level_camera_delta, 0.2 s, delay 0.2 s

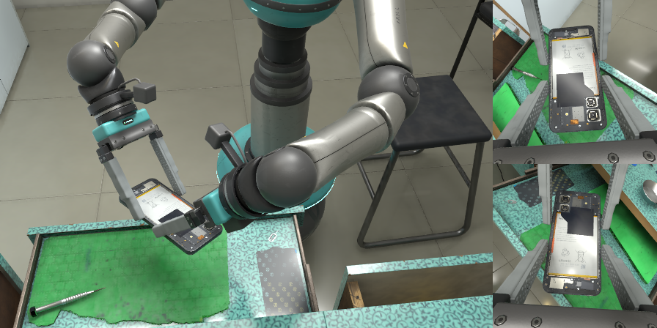R -140 566 437, 41 70 -59, -62 -26 -74, 75. L -101 565 405, -63 72 28, 62 25 74, 74. Camera 1389, -1 74 67, 100 1 0

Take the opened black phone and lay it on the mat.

R500500500500500500491 L500500500500500500506
